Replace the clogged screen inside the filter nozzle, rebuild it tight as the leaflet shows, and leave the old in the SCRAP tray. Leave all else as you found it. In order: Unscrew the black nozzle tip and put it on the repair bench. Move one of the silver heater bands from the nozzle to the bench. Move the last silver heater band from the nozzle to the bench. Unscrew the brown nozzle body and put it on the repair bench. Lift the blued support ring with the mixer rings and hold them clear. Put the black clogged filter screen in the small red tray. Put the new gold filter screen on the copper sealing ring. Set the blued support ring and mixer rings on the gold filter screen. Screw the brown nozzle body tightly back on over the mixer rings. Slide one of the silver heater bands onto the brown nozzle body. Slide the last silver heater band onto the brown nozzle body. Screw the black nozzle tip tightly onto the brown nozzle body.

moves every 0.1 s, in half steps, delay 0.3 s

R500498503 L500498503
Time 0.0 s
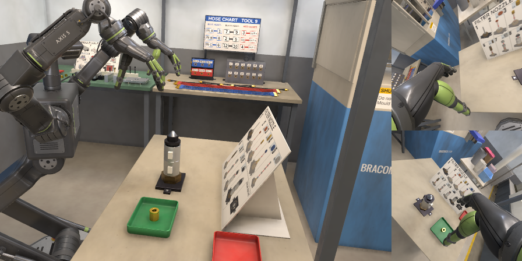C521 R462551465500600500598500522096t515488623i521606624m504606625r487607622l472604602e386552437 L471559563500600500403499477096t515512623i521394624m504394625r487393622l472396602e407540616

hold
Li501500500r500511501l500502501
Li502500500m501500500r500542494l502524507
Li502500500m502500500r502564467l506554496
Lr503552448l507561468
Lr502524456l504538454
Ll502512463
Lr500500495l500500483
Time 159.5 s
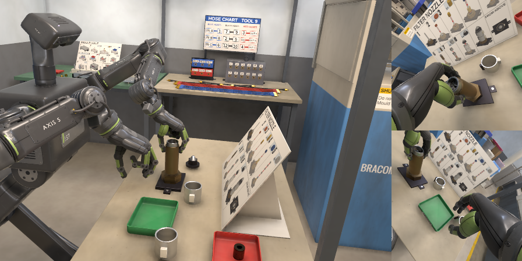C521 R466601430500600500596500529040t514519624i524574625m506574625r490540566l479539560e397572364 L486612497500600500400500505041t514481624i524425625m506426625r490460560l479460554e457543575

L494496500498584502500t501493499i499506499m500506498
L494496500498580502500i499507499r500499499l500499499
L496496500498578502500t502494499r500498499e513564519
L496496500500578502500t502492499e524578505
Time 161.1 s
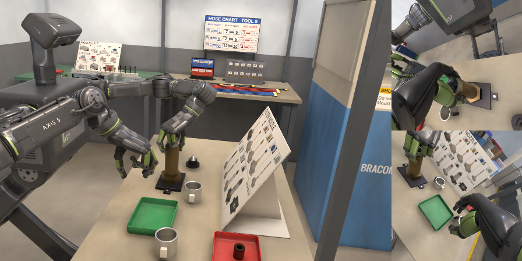C521 R466601429500600500596500529040t514519624i524574625m506574625r490540566l479539560e397572364 L485613496499600499590501543041t516483624i524427625m506427625r490457556l478458551e470574565

Lt501498500i500501500m500501500
Lt501502500i500498500m500498500
Lt501503500i500496500m500496500
L498498504500484498500t500505500i500493500m500492500r500500501l500500501
L500498504500440498500r500501502l501502503e487494555
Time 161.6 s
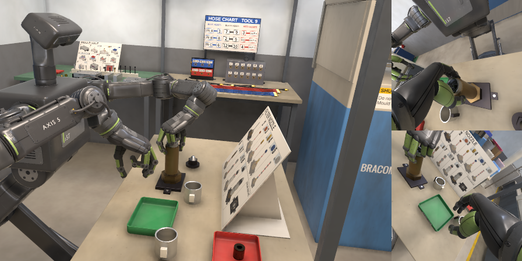C521 R465601429500600500596500529040t514519624i524574625m506574625r490540566l479539560e397572364 L485612496499600500590501543043t515485625i524426625m506427625r490457556l478458551e470574565

L500500504500398500500t499501500m500496500r500502506l501503504
L498498504500382500500t500499500r500501504l500501504e461484602
L496498504498384500500l500501502
L496498502498394500500r500500502l500500502e459454566
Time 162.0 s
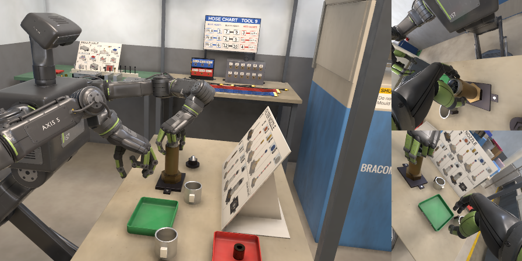C521 R466601429500600500596500529040t514519624i524574625m506574625r490540566l479539560e397572364 L485612496501600500574499567055t515489625i524420625m506419625r490458558l478459553e467573575

L498498500498404500500t500499500
L498498500498412500500r500500502l500500502
L498500500498420500500r500500502e475442513
L498498502498422500500l500500502
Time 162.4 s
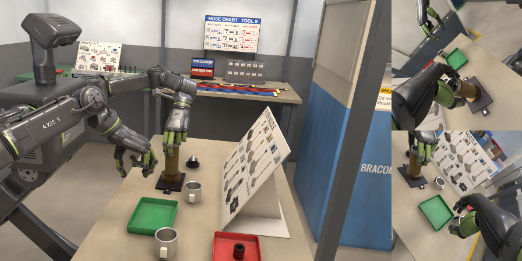C521 R465601430500600500596500529040t514519624i524574625m506574625r490540566l479539560e397572364 L485612497500600501502499600054t515488625i524419625m506419625r490459562l478461556e459564590

L498498502500422500500r500500502
L498500502500420500500l501500501e496446466
L498498500500418500500r500501501l501500501
L498498500500408500500r500501501
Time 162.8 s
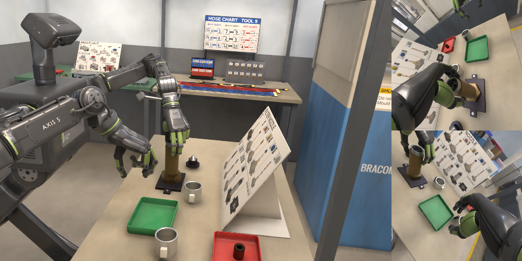C521 R465601429500600500596500529040t514519624i524574625m506574625r490540566l479539560e397572364 L485612497500600500445500584054t515487625i524419625m506419625r490459564l478461558e455553590

L498498502500396500500e513454413
L500498502500388498500
L498498500500382498500e514464381
L498498500500380500500
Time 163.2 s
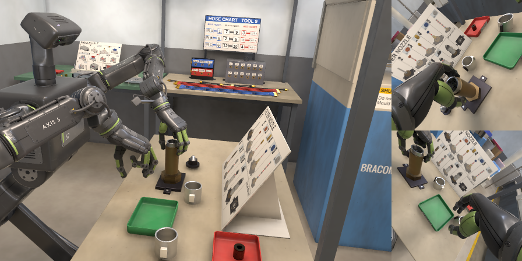C521 R466601429500600500596500529040t514519624i524574625m506574625r490540566l479539560e397572364 L485612497499600500406499534053t515487625i524419625m506419625r490460566l479461560e457543577

L498498502502380502500e508492389
L496500502500378502500
L496498502500378500500
L496500502500380502500e500510422
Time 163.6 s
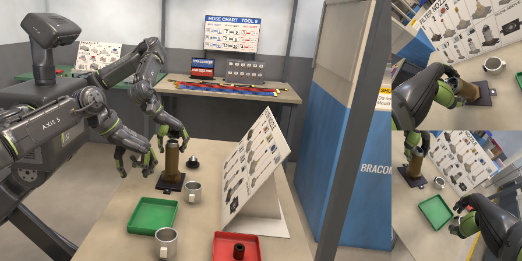C521 R465601429500600500596500529040t514519624i524574625m506574625r490540566l479539560e397572364 L486612496501600499413500451053t515487625i524419625m506419625r490460566l479461560e459538554

L496500502500380502500
L496496500500404500500
L496498502500450502500
L498498504
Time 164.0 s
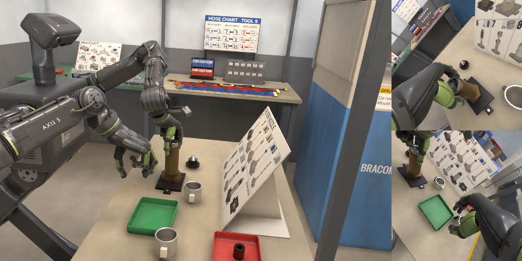C521 R466601429500600500596500529040t514519624i524574625m506574625r490540566l479539560e397572364 L485612497501600500483500401053t515487625i524419625m506419625r490460566l479461560e460541538

hold
hold
Lt500495500i500505500m500505500
hold
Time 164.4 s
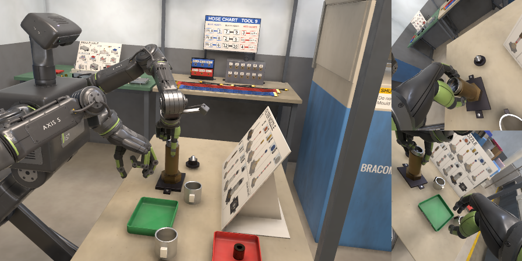C521 R466601429500600500596500529040t514519624i524574625m506574625r490540566l479539560e397572364 L485612497500600500517500401053t515487625i524419625m506419625r490460566l479461560e461543536

Li500505500m500505500
L498498502500510498500t499500500i500504500m500504500
L498498502500550498500t500489498i500505499m500505498r500500499l500500499
L498498502500594500500t502474494i499512498m500511497r500500497l500500497
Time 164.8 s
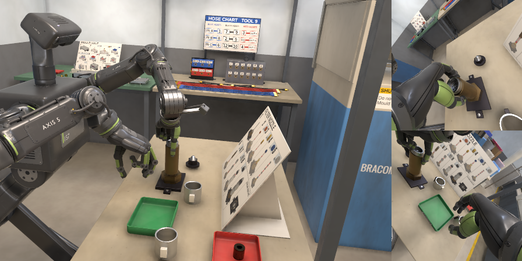C521 R465601429500600500596500529040t514519624i524574625m506574625r490540566l479539560e397572364 L485612496500600500516500401046t515484625i524423625m506423625r490460566l479461560e461543536

L498498502500616500500t503463488i498517496m499516494
L498498504500620500500t502468491i498515497m500514496r500500497
L498498504500618500500t501471492i498516497m500515496r500500497l501499498e492484579
L498498504500618500500t501476494i499514498m500512497l501499498
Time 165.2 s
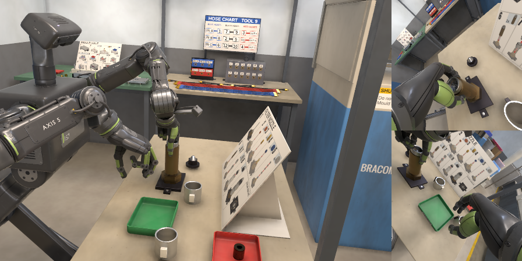C521 R465601429500600500596500529040t514519624i524574625m506574625r490540566l479539560e397572364 L485612496500600500470500405041t516481624i524425625m506426625r490460564l479461558e460539543

L498498502500620502500t500480496i499511498m500510498r500500497l501499498e491504605
L496498502500620502500t499486497i499508498m500507498r500500497l500500498
L496498500500618500500t499490499i499506499m501505499l500500498e488534615
L496498500498614500500t498494499i499505499m501503499r499499498l500500498
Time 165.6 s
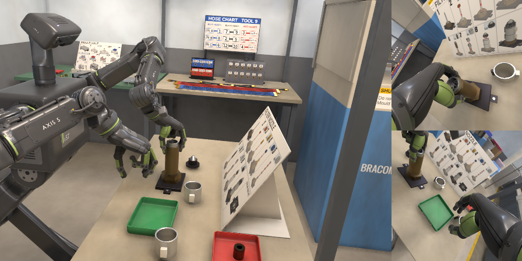C521 R465601429500600500596500529040t514519624i524574625m506574625r490540566l479539560e397572364 L485612497500600500407500463040t516481624i524425626m506426625r491460561l479460555e458538562

L496498500498600500500t499494499m501504499e484542587
L496498502498588502500t500492499i499506499m500506499l500499499
L496498500498580502500t501490498i499508499m500508498r500499499l500499499
L496498500498578502500t502486497i499510498m500510497
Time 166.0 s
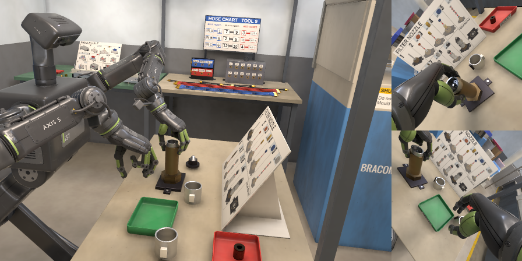C521 R466601430500600500596500529040t514519624i524574625m506574625r490540566l479539560e397572364 L486612497500600501411500545042t515481624i524425625m506425625r490460558l479460553e455546584

L496498500498578502500r500499499e511560521
L496496500498578502500t502486498r500499499l500500499e524586509
L496496500500582502500e532594494
L496496502500590502500t502484497i499508499r500499499
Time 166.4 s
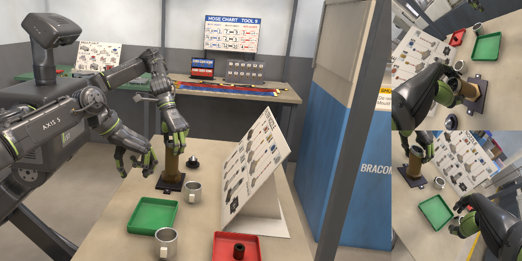C521 R466601429500600500596500529040t514519624i524574625m506574625r490540566l479539560e397572364 L486613497501600501452500588041t514481624i524425625m506425625r490459557l478459552e455556591

L496496502500598502500
L496496500500610502500t502486497m500508498
L496496500500618500500e541522408
L496496502500620500500t502487498i499507499m501507499
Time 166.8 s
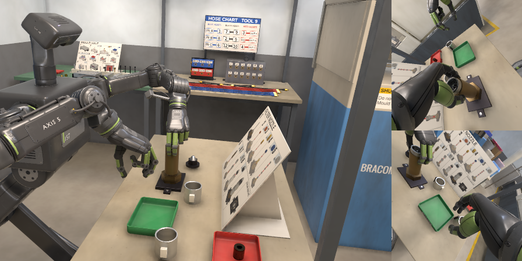C521 R466601429500600500596500529040t514519624i524574625m506574625r490540566l479539560e397572364 L486613497501600501513499599041t514481624i524425625m506426625r490458556l478459551e462571586

L496496502500602500500m501506499e527498404
L496496502500556502500
L496496502500518500500t500487498i500505499m500505498
L496496504t499488498m500504498
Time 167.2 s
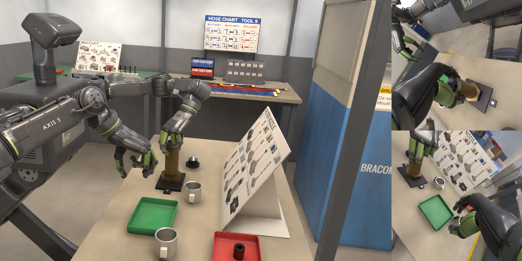C521 R466601429500600500596500529040t514519624i524574625m506574625r490540566l479539560e397572364 L485613496500600500583500556041t515482624i523426625m506427625r490457556l478459551e470575567

hold
Lt500493499i499502499m500502499
Lt501499500i499500500m500501500
Lt501502500i500498500m500499500
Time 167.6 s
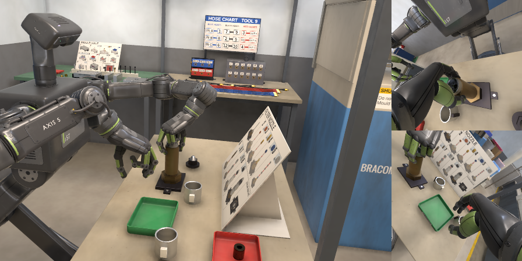C521 R466601430500600500596500529040t514519624i524574625m506574625r490540566l479539560e397572364 L485613496500600499591501542041t515483624i524427625m506427625r490457556l478459551e470575565

L498496502502496498500t501503500i500496500m500496500
L498498502502478498500t501505500i500493500m500492500r500501501l500501501
L500500502500434500500r500503503l501502503
L500500504498396500500t500501500i500497500m500496500r500502506l501502505e473498594
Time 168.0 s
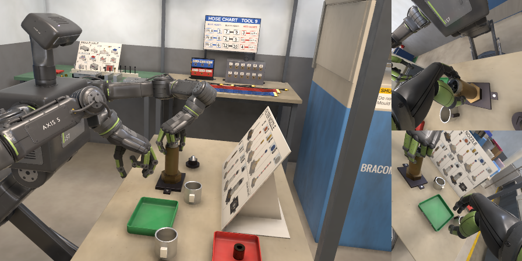C521 R465601429500600500596500529040t514519624i524574625m506574625r490540566l479539560e397572364 L485612496500600500590500543046t515486624i523425625m506425625r490457556l478459551e470574565

L498498506498382500500r500501504
L496498504498384500500t499498500r500500503e459472588
L498498500498396500500r500500502l500500502e461454564
L498498500498406500500r500500502
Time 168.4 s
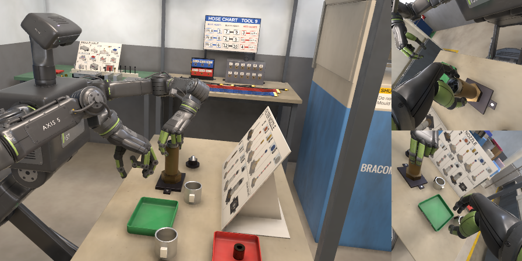C521 R466601430500600500596500529040t514519624i524574625m506574625r490540566l479539560e397572364 L485613497500600501546499589055t516489624i523419625m506419625r490460561l479461555e465573581

L498498500498412500500r500500502l500500502
L498498502498418500500r500500502e477446513
L498498502500420500500r500500502l500500502
L498498502500418500500r500500502
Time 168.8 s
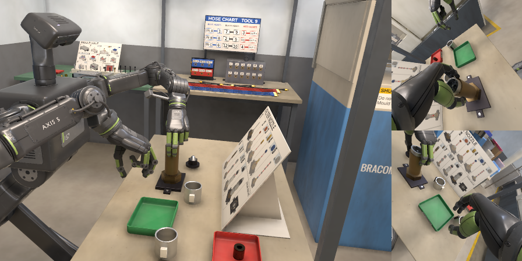C521 R465601429500600500596500529040t514519624i524574625m506574625r490540566l479539560e397572364 L485613496500600500476499597053t515487625i523419625m506419625r490460563l478461557e458564592

L498498500500418498500e498446470
L498498500500418498500
L498498500500408500500
L498500502500394500500e519456411
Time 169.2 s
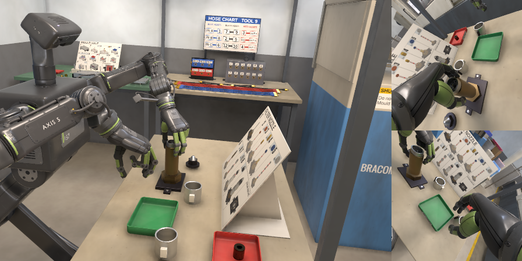C521 R465601430500600500596500529040t514519624i524574625m506574625r490540566l479539560e397572364 L485613497500600500426500567053t515487625i523419625m506419625r490460566l478461559e456552588

L498498502500386500500
L500498502500382500500e516468383
L498498500500380500500
L498498502502378500500e508494391
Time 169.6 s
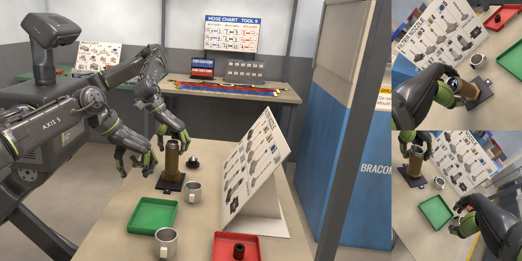C521 R466601429500600500596500529040t514519624i524574625m506574625r490540566l479539560e397572364 L485613497500600500400500500053t515487625i523419625m506419625r490460566l478461559e459544571

L496498502500378502500
L496500502500380502500e497500412
L496500502500380502500e486484415
L496496500500380500500
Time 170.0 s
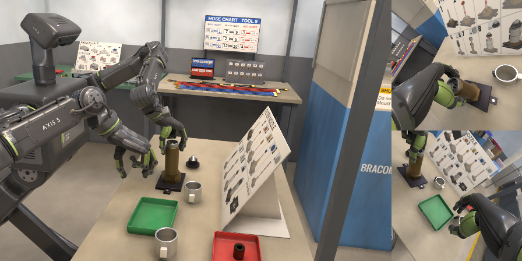C521 R465601429500600500596500529040t514519624i524574625m506574625r490540566l479539560e397572364 L486612497501600499437500422053t515487625i523419625m506419625r490460566l478461559e461542549

L496496500500412500500
L498500502500460502500
hold
hold
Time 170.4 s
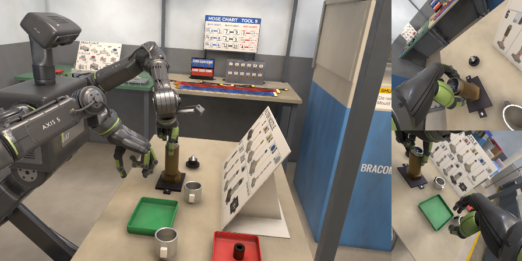C521 R465601429500600500596500529040t514519624i524574625m506574625r490540566l479539560e397572364 L485612496500600500513500401053t515487625i523419625m506419625r490460566l478461559e461542537

hold
hold
hold
hold
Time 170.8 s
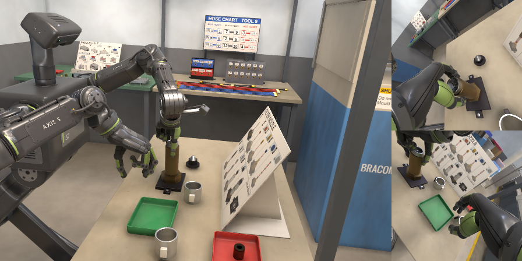C521 R465601429500600500596500529040t514519624i524574625m506574625r490540566l479539560e397572364 L485613496500600500517500401053t515487625i523419625m506419625r490460566l478461559e461543536

hold
Rt501493500i500507500m500508500 Lt500495500i500505500m500505500
Rt501482500i500518500m500518500
Lm500505500
R500498504500502500500t500489500 L500498502500510498500t500496500i500504500m500504500e502506502
R509504512504504502500 L500500502500550498500t500492499m500503499
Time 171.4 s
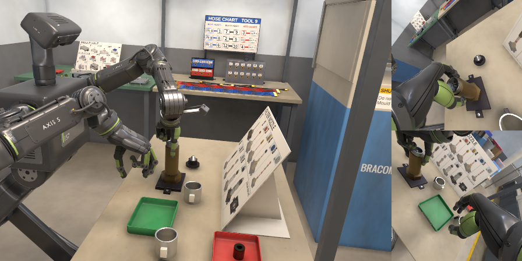C521 R465601429500600500596500529047t515516624i524577625m506578626r490540566l479539560e397572364 L485613496500600500516500401049t515485625i523422625m506421625r490460566l478461559e461543536

R521510523510506503500 L498500502500594500500t502477495i499511498m500509497r500500498l501500498
R538520538516510505500 L498498502500616500500t503464488i498517496m500516494r500500497e490470547
R553528551522514505500 L498498502500620500500t502468490m500515495l501499497
R561534559526518505500 L498496504500618500500t501470492m500515496r500500497
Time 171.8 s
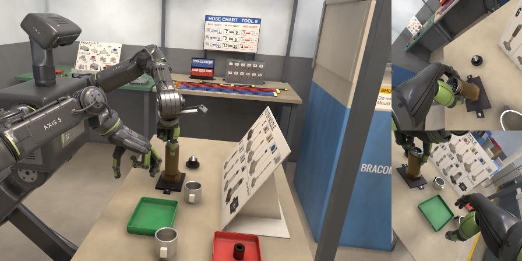C521 R467602431499600502596500527075t515502624i524592625m506591625r490540566l479539560e400572364 L485613496500600500492500400042t516482625i524424625m506425625r490460566l478461559e460541540

R565536563528518505500e557506521 L498496504500618500500t501474493i499515497m500514497r500500497l501500498e491490591
R565536563530520502500 L498498502500620500500t500478495i499512498m500511498l500500498
R563534561530520500500 L498498502500618500500t500483496i499509498m501508498r500500497l500500498e490518611
R561536561530518500500 L496498500500616500500t499488498i499507499m501506499l500500498
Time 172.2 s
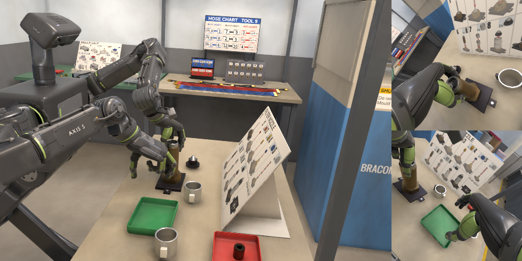C521 R479609442496598519599501516075t515502624i524592625m506591625r490540566l479539560e413572368 L485613496500600500418500443040t516480624i523425625m505425625r490460562l479460556e459538556

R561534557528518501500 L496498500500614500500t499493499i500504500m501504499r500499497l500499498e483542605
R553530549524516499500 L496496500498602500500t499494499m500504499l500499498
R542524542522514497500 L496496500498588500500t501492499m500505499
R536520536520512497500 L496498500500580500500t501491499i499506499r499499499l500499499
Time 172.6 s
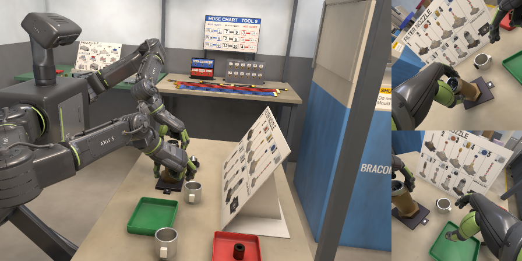C521 R493617456498592540600501503075t515502624i524592625m506591625r490540566l479539560e425577374 L485613496500600501404500526041t515481624i524425625m506425625r491460559l479460554e456543579

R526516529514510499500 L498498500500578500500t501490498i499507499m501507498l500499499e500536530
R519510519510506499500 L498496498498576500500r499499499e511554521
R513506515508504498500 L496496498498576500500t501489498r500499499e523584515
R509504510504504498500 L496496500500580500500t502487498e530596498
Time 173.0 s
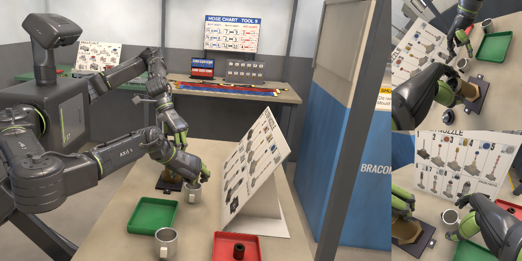C521 R503622465503585553600500494075t515502624i524592625m506591625r490540566l479539560e431582379 L485613497500600501439500579042t514481624i524425626m506424625r490459557l478459552e455552590

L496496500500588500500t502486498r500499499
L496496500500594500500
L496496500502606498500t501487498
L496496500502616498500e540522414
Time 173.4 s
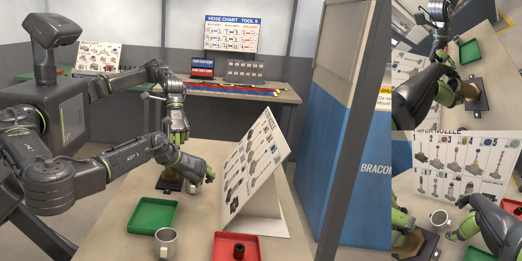C521 R506624468505582557600500490075t515502624i524592625m506591625r490540566l479539560e433584380 L486613497500600500492500600041t514482624i524426626m506425625r490458556l478458551e460569590

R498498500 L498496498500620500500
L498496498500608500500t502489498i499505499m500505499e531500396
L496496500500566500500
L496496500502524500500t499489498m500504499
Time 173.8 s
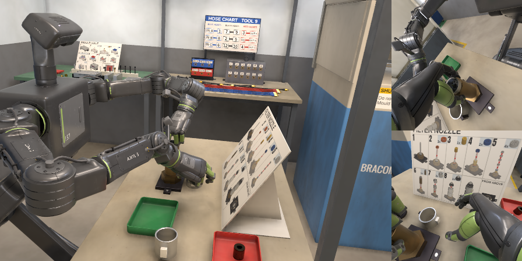C521 R506624468506582557600500490075t515502624i524592625m506591625r490540566l479539560e433584380 L486613497500600500566500575041t515482624i524426626m506425625r490457556l478458551e468575573

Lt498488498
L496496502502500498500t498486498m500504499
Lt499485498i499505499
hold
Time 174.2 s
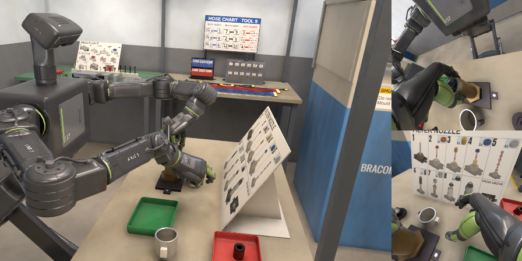C521 R506624468506582557600500490075t515502624i524592625m506591625r490540566l479539560e433584380 L485613496499600499590501543042t517483625i524426625m506426625r490457556l478458551e470575565

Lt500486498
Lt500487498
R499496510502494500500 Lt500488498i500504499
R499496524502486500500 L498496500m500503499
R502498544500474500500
